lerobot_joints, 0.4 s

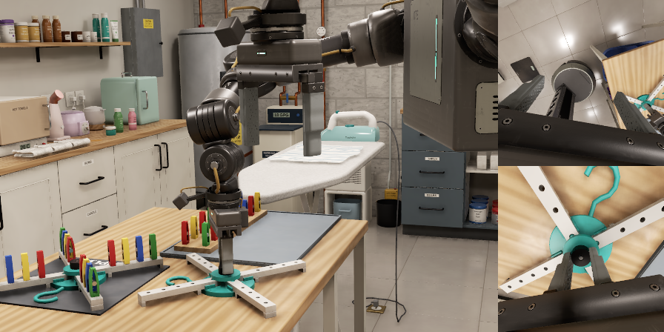R joints 79 19 -107 94 -70 -12 -28, 484 -142 47, 1 0 -100, 22 -98 0, 27. L joints 137 48 -120 136 -73 25 -149, 382 312 355, 0 0 -100, 60 -80 0, 110. Torso joints 839. Base. Camera 400 1124 469, 2 -98 -17, -100 -2 -3
{"right_j1.pos": 79.0, "right_j2.pos": 18.6, "right_j3.pos": -107.5, "right_j4.pos": 94.0, "right_j5.pos": -69.8, "right_j6.pos": -12.0, "right_j7.pos": -27.8, "right_grip.pos": 24, "left_j1.pos": 136.5, "left_j2.pos": 47.8, "left_j3.pos": -120.3, "left_j4.pos": 135.9, "left_j5.pos": -72.7, "left_j6.pos": 25.2, "left_j7.pos": -149.5, "left_grip.pos": 100, "t1.pos": 839.1, "forward.pos": 0.0, "left.pos": 0.0, "turn_left.pos": 0.0}

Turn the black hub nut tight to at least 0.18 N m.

{"right_j1.pos": 78.9, "right_j2.pos": 18.8, "right_j3.pos": -107.4, "right_j4.pos": 94.3, "right_j5.pos": -69.8, "right_j6.pos": -12.4, "right_j7.pos": -27.2, "right_grip.pos": 36, "left_j1.pos": 136.6, "left_j2.pos": 47.8, "left_j3.pos": -120.2, "left_j4.pos": 136.0, "left_j5.pos": -72.7, "left_j6.pos": 25.3, "left_j7.pos": -149.4, "left_grip.pos": 100, "t1.pos": 838.7, "forward.pos": 0.0, "left.pos": 0.0, "turn_left.pos": 0.0}
